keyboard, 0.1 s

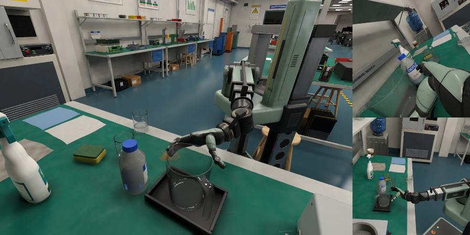R 51 344 376, -37 37 -85, -92 0 39, 96, tips 15 -35 107, 21 130 107, 4 130 108, -12 129 106. Camera 1242, 0 47 88, 100 -1 0

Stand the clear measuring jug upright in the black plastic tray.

> d2 r4 w5
